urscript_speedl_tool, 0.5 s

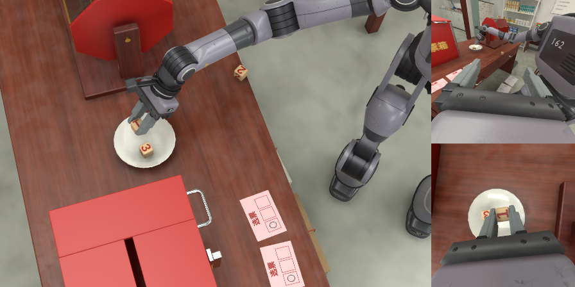R -123 1391 715, -47 83 -31, -55 0 83, 27. L 620 1160 436, -73 14 67, 68 5 74, 94. Camera 2222, 4 90 43, 100 -4 0

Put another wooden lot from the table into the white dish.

speedl(in_tool([-0.023, 0.001, 0.047, 0.00, 0.00, 0.00]), a=5) # right
rq_move(254) # right
speedl(in_tool([0.000, 0.000, 0.000, 0.00, 0.00, 0.00]), a=5) # left
rq_move(0) # left
